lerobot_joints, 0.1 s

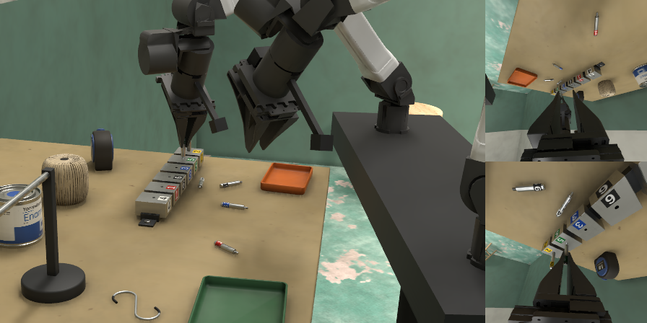R joints 26 43 71 68 119 94, 478 -144 67, 19 -45 -87, 92 39 0, 7. L joints 29 -3 121 26 74 -21, 358 98 142, 36 -52 -78, 82 57 0, 24. Camera 418 1121 461, -4 -95 -32, -100 2 4
{"right_j1.pos": 26.2, "right_j2.pos": 42.9, "right_j3.pos": 70.6, "right_j4.pos": 68.2, "right_j5.pos": 119.3, "right_j6.pos": 93.5, "right_grip.pos": 9, "left_j1.pos": 29.1, "left_j2.pos": -3.3, "left_j3.pos": 121.2, "left_j4.pos": 26.1, "left_j5.pos": 73.9, "left_j6.pos": -20.9, "left_grip.pos": 32}

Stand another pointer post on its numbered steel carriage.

{"right_j1.pos": 26.1, "right_j2.pos": 45.9, "right_j3.pos": 65.5, "right_j4.pos": 74.3, "right_j5.pos": 118.8, "right_j6.pos": 101.9, "right_grip.pos": 0, "left_j1.pos": 29.1, "left_j2.pos": -3.3, "left_j3.pos": 121.2, "left_j4.pos": 26.1, "left_j5.pos": 73.9, "left_j6.pos": -20.9, "left_grip.pos": 32}
